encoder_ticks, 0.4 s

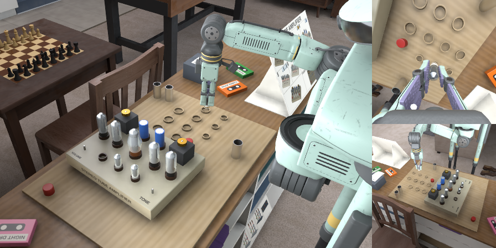R joints 91 103 -78 108 106 -97 -6, 604 -260 137, 0 -1 -100, 44 -90 1, 19. Torso joints 603. Base. Camera 170 595 785, 40 -67 -62, -84 -54 4
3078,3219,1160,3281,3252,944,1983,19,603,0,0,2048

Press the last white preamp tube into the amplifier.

2949,3265,1177,3287,3305,949,2128,9,604,0,0,2048
